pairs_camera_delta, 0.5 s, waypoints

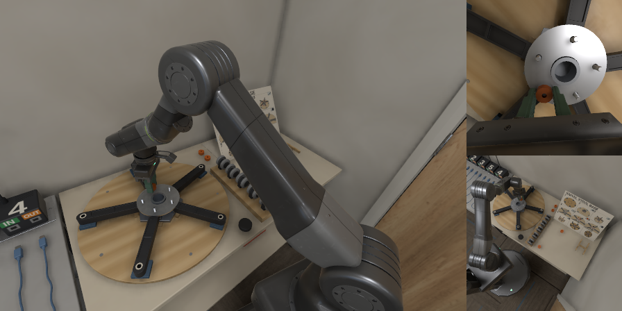R -295 110 768, -9 79 60, -2 61 -80, 29. Base. Camera 641, 9 -79 -61

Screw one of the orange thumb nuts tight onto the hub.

rotation rx=-1.4 ry=+13.3 rz=+10.1 grip=+15 | base forward=+0 left=+0 turn_left=+0.0
